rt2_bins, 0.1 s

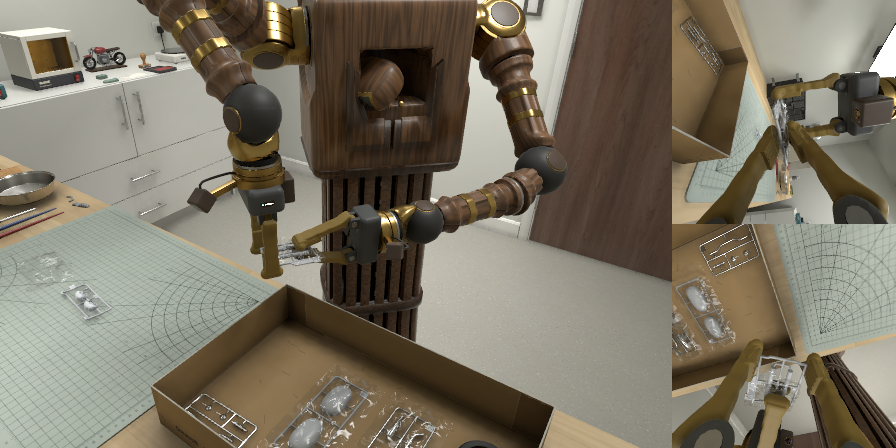R 458 -274 156, 0 0 -100, -98 -20 0, 52. L 440 -219 151, 23 -97 0, 9 2 100, 6. Camera 1052 -271 538, -86 15 -49, 17 99 0

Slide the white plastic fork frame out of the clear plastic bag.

0 129 127 128 128 128 128 136 128 129 128 128 129 128 249
